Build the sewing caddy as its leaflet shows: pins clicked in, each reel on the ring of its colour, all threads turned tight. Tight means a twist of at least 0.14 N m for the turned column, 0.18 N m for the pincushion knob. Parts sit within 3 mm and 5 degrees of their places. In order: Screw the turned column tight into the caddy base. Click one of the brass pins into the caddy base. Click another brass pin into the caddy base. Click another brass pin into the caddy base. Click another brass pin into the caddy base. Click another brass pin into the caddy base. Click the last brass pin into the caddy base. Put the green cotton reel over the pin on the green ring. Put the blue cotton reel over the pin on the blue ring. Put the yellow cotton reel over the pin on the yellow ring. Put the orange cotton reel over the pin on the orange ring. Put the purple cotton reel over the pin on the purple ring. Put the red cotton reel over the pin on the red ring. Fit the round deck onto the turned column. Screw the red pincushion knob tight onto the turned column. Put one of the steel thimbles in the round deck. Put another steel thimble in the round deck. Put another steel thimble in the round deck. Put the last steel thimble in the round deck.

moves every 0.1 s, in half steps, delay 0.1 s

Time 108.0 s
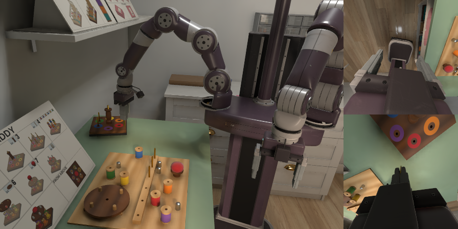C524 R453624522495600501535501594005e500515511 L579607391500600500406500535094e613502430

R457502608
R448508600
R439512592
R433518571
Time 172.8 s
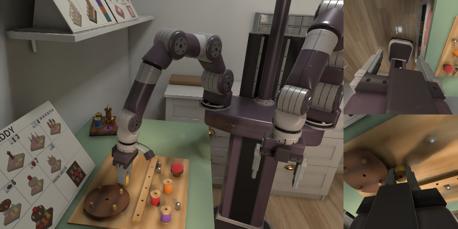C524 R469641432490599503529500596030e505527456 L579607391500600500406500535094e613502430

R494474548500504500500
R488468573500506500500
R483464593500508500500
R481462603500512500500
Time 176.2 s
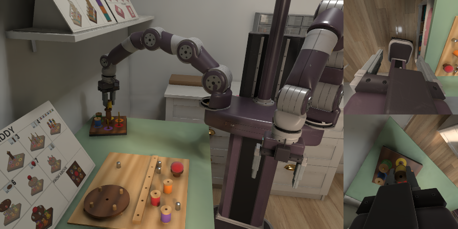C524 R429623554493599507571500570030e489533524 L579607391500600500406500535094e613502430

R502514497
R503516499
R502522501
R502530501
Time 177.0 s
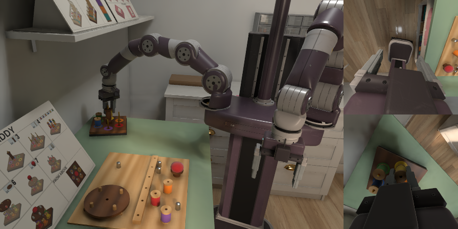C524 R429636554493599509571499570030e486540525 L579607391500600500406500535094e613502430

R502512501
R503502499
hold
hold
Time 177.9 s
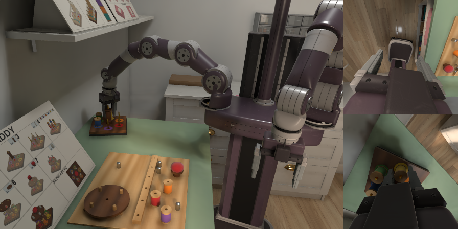C524 R429638554493599509571499570039e486541525 L579607391500600500406500535094e613502430

R503478499
R503470499
R503466499
R509464501
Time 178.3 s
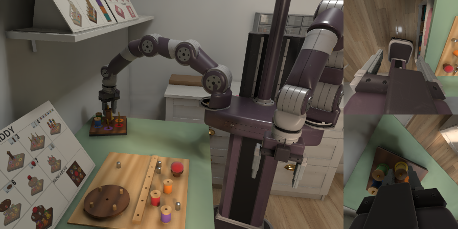C524 R429634554493599509571499570039e487538525 L579607391500600500406500535094e613502430

R521462501498498499500
R533458499
R545452495498496499500
R553454479498494499500
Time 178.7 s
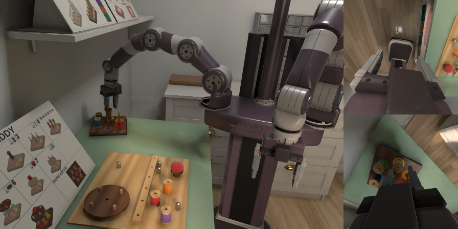C524 R434626554493599508570499571039e492529524 L579607391500600500406500535094e613502430

R561464451499492497500
R561478425499490497500
R559490407498488496500
R555498400498488496506
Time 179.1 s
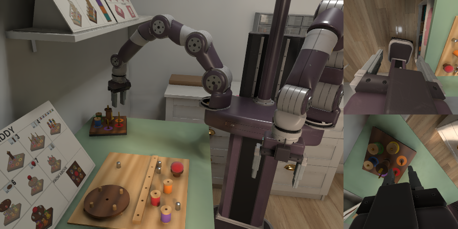C524 R446619543493599507566499575039e500516516 L579607391500600500406500535094e613502430

R551504398498490496500
R550508397497490498500
R548510396495490497500
R548510396495488497500
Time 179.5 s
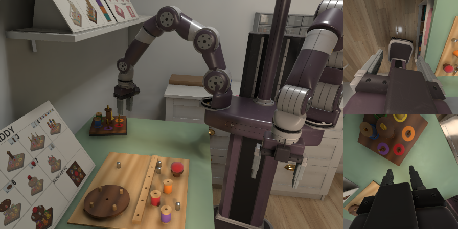C524 R457620522494600506560499580045e505510506 L579607391500600500406500535094e612502430

R548510396498488496500
R548510396498490496500
R548510396497490498500
R550510397495488497500
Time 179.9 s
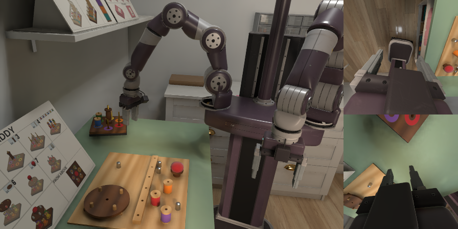C524 R465622503495600505554499584045e508508498 L579607391500600500406500535094e612502430

R551510395495488497500
R551510395497490498500
R551510398497490498500
R551510398495490497500
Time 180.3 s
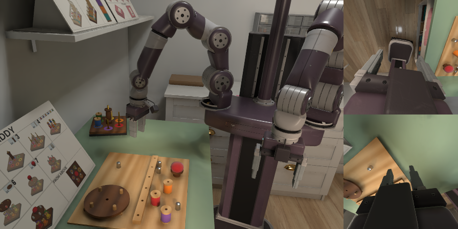C524 R476625481496600503547499588045e512507487 L579607391500600500406500535094e612502430

R552510396496488495500
R554510397498488496500
R556510398497490498500
R556508398495490497500
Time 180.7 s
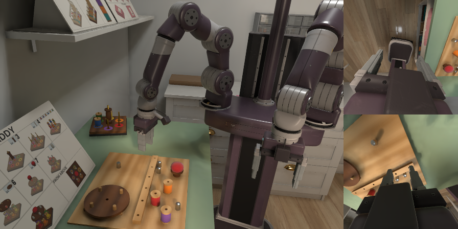C524 R488627458498600503539498592045e518508472 L579607391500600500406500535094e612502430

R557508399495490497500
R557510399497490498500
R556510401497492498500
R553508410497492498500
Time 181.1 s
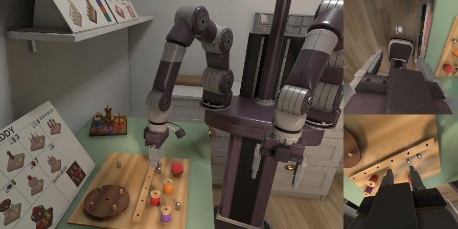C524 R499630437499600502533499594045e523511459 L579607391500600500406500535094e612502430

R542506427497494498500
R531508449497496498500
R517510473
R509508489
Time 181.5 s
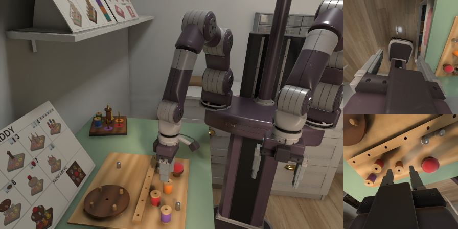C524 R507632424499600501529499596045e526514453 L579607391500600500406500535094e613502430

R505506496
R503504499
hold
hold
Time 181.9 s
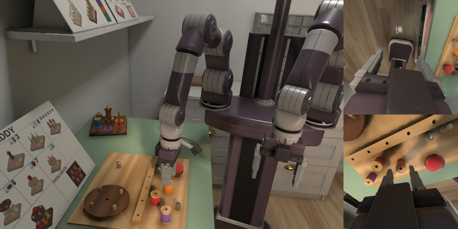C524 R507633423500600500529500596045e526515452 L579607391500600500406500535094e613502430

hold
hold
hold
R501498503
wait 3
R501506503
R501516503
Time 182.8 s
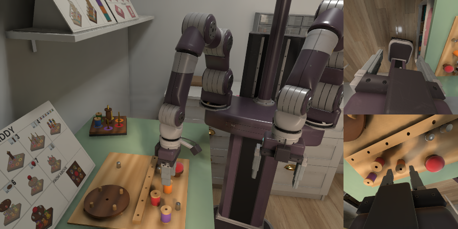C524 R507633423500600500529500596045e526515452 L579607391500600500406500535094e613502430

R501528503500502500500
R499536502
R500530500
R502520501
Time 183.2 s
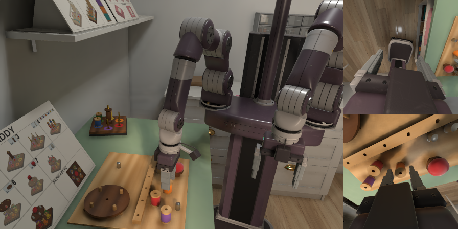C524 R507640423500600500530500595045e523520449 L579607391500600500406500535094e613502430

R503510502
hold
hold
R500498500500500500460
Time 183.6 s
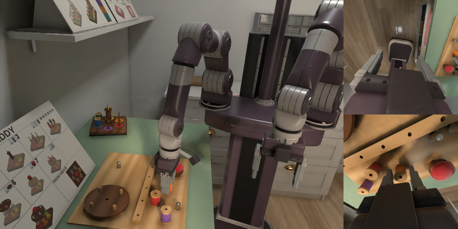C524 R507642423500600500530500595045e523521448 L579607391500600500406500535094e613502430

R500498500500500500460
R502498501500500500466
hold
hold
hold
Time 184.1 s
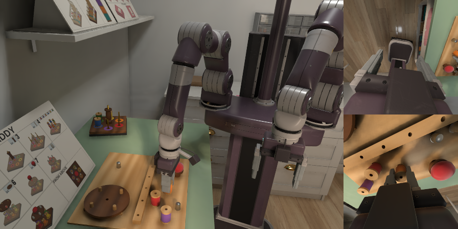C524 R507642423500600500530500595030e523521448 L579607391500600500406500535094e613502430

R501492503
R499486506
R490482520500498500500
R479478539500494500500
R465472561500490500500
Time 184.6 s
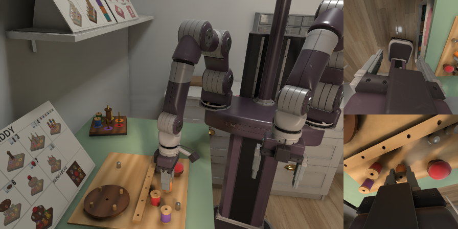C524 R506640425500600500530500596030e523519450 L579607391500600500406500535094e613502430

R456468579502488501500
R452470590502488501500
R451476594502486501500
R452480597502484501500
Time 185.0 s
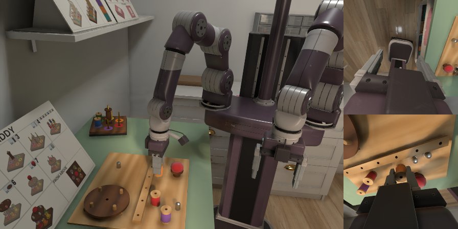C524 R496633442500600499521501598030e517512465 L579607391500600500406500535094e612502430

R452480600503482502500
R451482602503482502500
R451484602503484502500
R452484600502484501500
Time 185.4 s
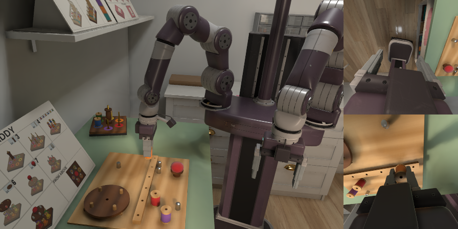C524 R485630462500600499508501600030e512510478 L579607391500600500406500535094e612502430

R454484601502482501500
R454484601504482500500
R453484603504482500500
R454486601503484502500
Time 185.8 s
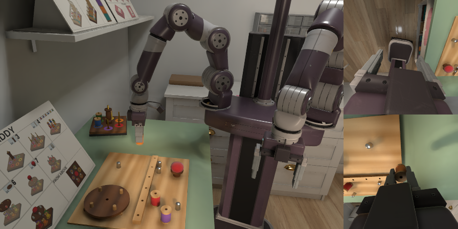C524 R475627483501600499495501600030e508509490 L579607391500600500406500535094e612502430

R456486602502484501500
R456486602502482501500
R456486602503482502500
R456486602504482500500
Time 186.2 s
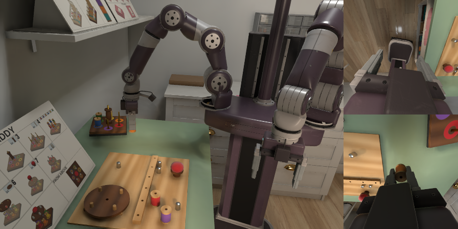C524 R465625503501600499483501598030e505511501 L579607391500600500406500535094e612502430

R456486602503484499500
R456488602502484501500
R454490601502484501500
R454492601503484502500
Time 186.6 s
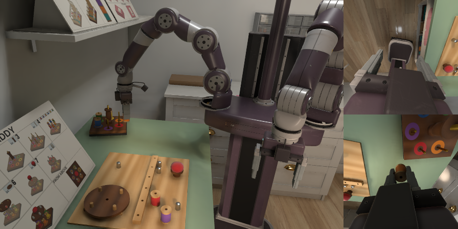C524 R455622524501600499471501596030e500515512 L579607391500600500406500535094e613502430

R455494599503486502500
R462496589502488501500
R468498574502490501500
R477500552502492501500
